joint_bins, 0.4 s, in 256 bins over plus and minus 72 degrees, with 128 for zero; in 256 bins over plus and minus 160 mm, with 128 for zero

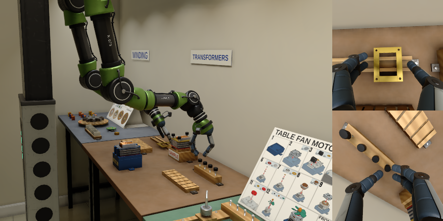R joints -7 5 81 -31 -63 -122, 529 -211 913, -4 3 -100, -74 67 5, 19, tips 0 -18 146, 12 17 147, -12 17 146. L joints 8 7 68 46 -67 48, 575 211 874, 47 1 -88, -11 -99 -7, 88, tips 0 53 146, 12 -52 146, -12 -52 146. Torso joints 833. Base. Camera -216 -1375 1340, 44 88 -17, 90 -44 2

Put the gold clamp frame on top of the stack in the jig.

128 128 128 128 128 128 38 128 128 128 128 128 128 128 128 128 128 130 122 129 131 124 178 128 128 128 128 128 128 128 128 128 128 128 128 128
